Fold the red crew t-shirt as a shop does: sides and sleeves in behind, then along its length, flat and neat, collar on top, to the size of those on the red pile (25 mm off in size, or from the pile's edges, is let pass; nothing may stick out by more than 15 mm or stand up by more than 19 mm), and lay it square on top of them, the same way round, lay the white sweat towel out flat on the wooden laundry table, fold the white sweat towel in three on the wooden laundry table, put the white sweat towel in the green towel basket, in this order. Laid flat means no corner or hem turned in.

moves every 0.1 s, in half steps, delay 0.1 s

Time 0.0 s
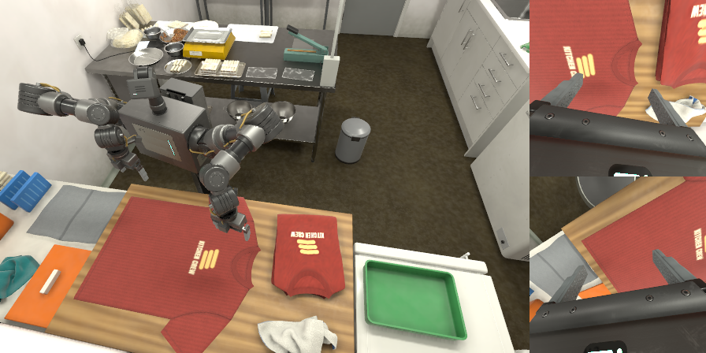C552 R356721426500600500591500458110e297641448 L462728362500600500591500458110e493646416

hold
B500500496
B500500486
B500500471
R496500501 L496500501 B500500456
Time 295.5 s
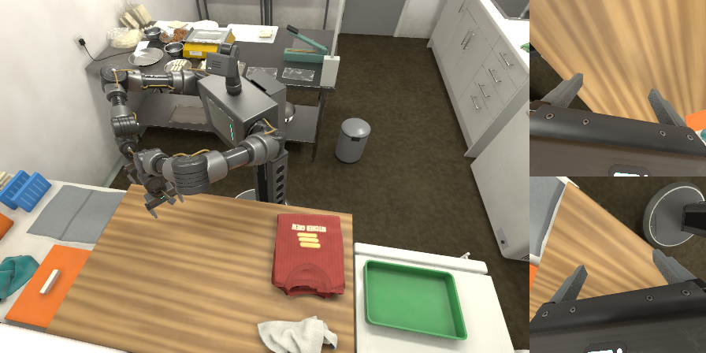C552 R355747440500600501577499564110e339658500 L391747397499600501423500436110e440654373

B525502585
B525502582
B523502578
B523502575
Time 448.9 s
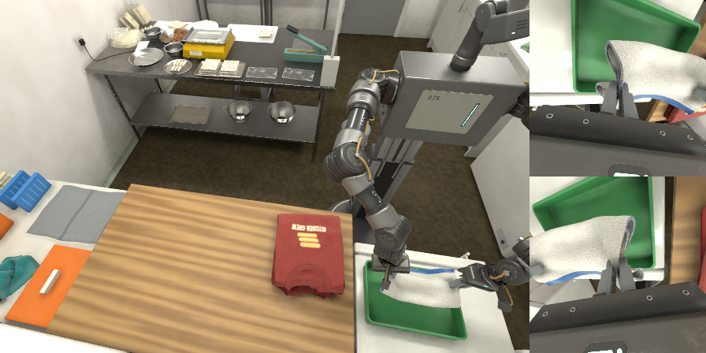C552 R603751329531595494407531518008e553655380 L653751319470595506407469518006e719655347

Re497504503
Re496508501 L502498501e504502499
Re496508501 Le506504500
Re495510502 Le506508500
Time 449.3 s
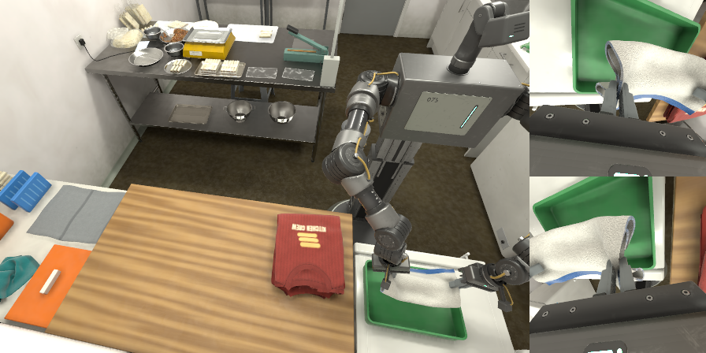C552 R603751329531595494407531518008e552656381 L653751319470595506407469518006e720655347

Re495510502 L500498500e506508500
Re495512502 Le508510501
Re494514504 Le508514501
Re494514504 Le508514501
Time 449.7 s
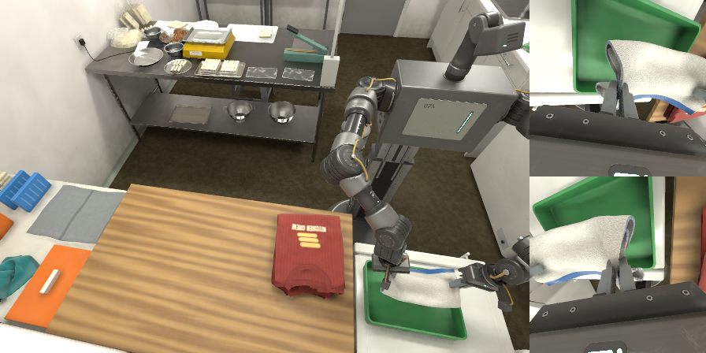C552 R603751329531595494407531518008e551658381 L654751319470595506407469518006e721657347

R500496500e494514504 Le506514502
Re497514503 Le508514503
Re497516503 Le505516504
Re496516505 Le505514504
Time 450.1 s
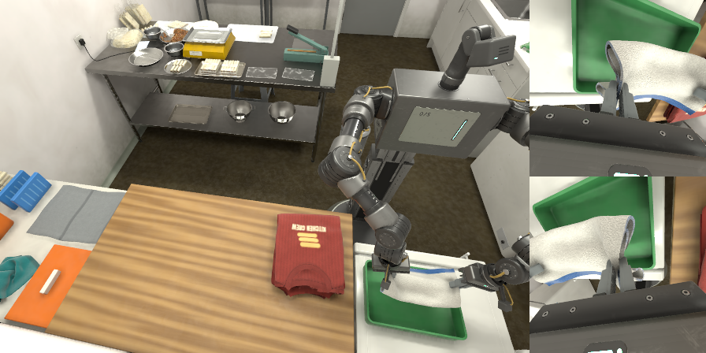C552 R603751329531595494407531518008e550661382 L654751319470595506407469518006e723660347

Re498518506 Le505514504
Re498518506 Le505516504
R500500500e499514504 Le502514505
Re501512504 Le503512503
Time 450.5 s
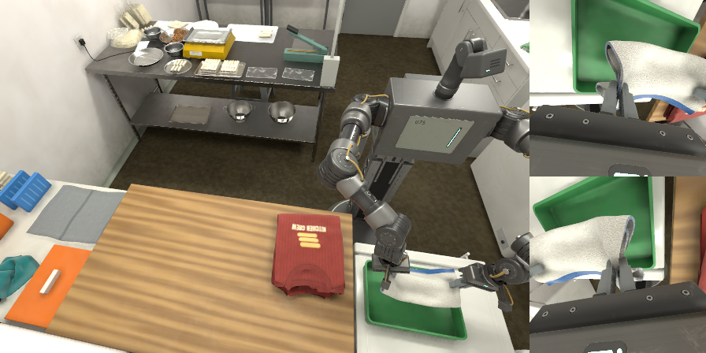C552 R603751329531595494407531518008e549665383 L653751319470595506407469518006e724663348

Re501512503 Le503512503
Re501512503 L500500500e501510503
Re501508503 Le501508503
L500502500
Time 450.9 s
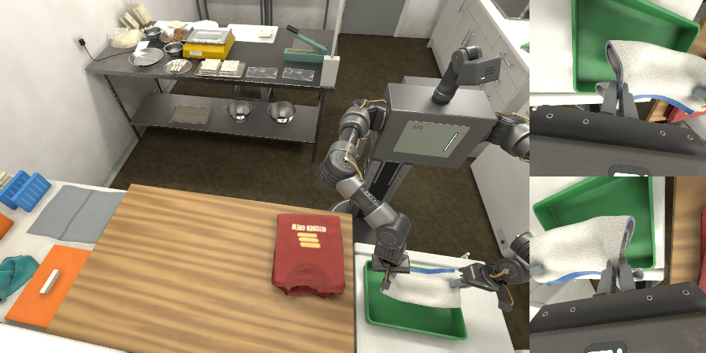C552 R603751329531595494407531518008e549667384 L654751319470595506407469518006e724666349

R499502502e500504500 Le499504502
hold
hold
hold
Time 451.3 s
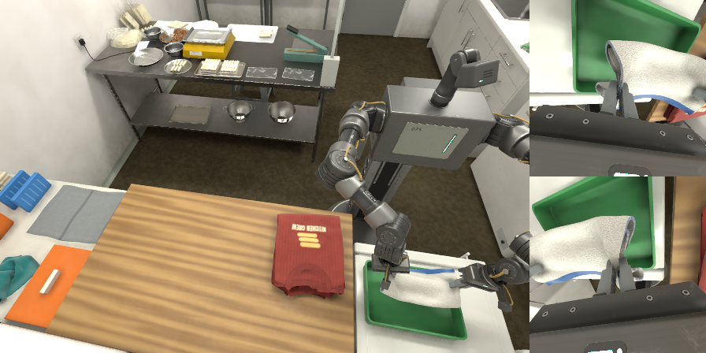C552 R603751329531595494407531518008e549668384 L653751319470595506407469518006e724667349

hold
hold
R500506500 L502506501
R503512499 L504512499
R504522499 L506522500
